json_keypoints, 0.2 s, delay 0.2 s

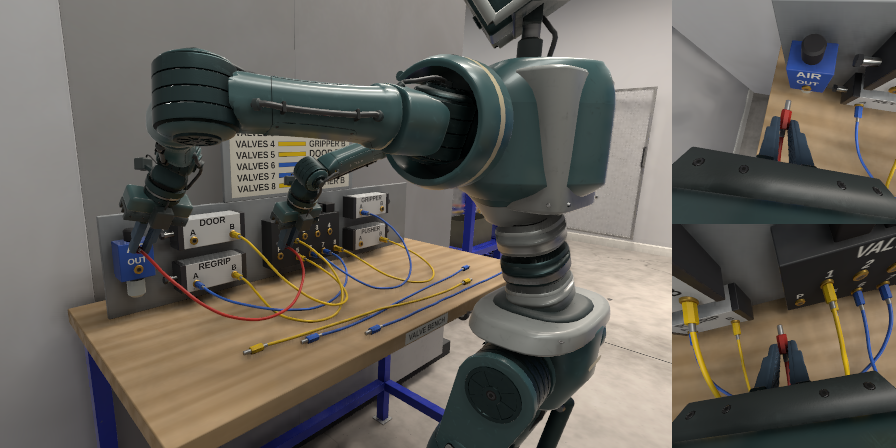R 528 140 135, 50 -1 -87, -1 -100 1, 13. L 527 480 189, 49 22 -84, 0 -97 -25, 13. Base. Camera -284 721 397, 72 -66 -21, -68 -73 1
{"right": {"points": [468.1, 141.2, 239.5, 527.9, 156.2, 135.3, 527.7, 123.5, 135.5]}, "left": {"points": [467.8, 454.0, 290.0, 526.7, 464.6, 184.8, 526.6, 496.3, 193.0]}, "base": [0.0, 0.0, 0.000]}

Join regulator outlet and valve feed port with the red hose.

{"right": {"points": [481.3, 140.3, 227.9, 541.5, 150.0, 124.0, 541.4, 129.7, 124.1]}, "left": {"points": [480.4, 455.9, 274.1, 539.3, 472.7, 170.4, 539.3, 492.1, 175.5]}, "base": [0.1, 0.0, 0.000]}
